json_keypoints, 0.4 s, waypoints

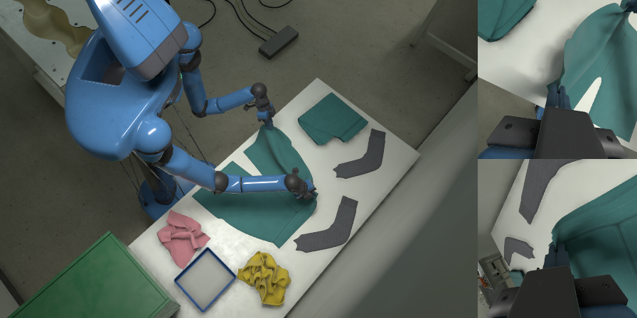R 720 -82 904, 55 18 -82, -66 -50 -55, 5. L 466 206 972, 37 -25 -90, -23 -96 17, 4. Base. Camera 438 -738 2513, -5 43 -90, 98 19 3
{"right": {"points": [654.0, -103.2, 1002.6, 727.9, -75.2, 911.5, 711.3, -87.8, 897.5]}, "left": {"points": [421.3, 236.1, 1079.5, 462.9, 195.0, 974.0, 468.4, 217.7, 970.0]}, "base": [0.0, 0.0, 0.000]}

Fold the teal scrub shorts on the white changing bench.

{"right": {"points": [667.4, -81.4, 1002.9, 741.2, -54.4, 911.5, 725.9, -65.9, 898.6]}, "left": {"points": [435.6, 257.8, 1079.0, 477.4, 217.1, 973.5, 482.7, 239.4, 969.6]}, "base": [-12.8, -21.1, 0.000]}
